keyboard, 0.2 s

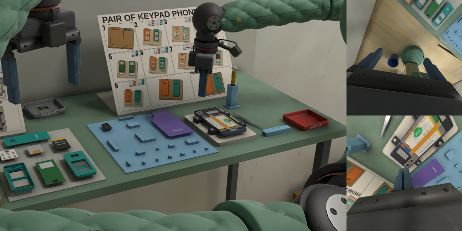R 95 521 1332, -4 100 0, -12 0 -99, 2. L -205 303 785, 0 100 0, 64 0 77, 110. Camera 604, 1 41 91, 100 -3 0

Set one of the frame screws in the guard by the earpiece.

R> d3 f7 i2 e1 j11 z4
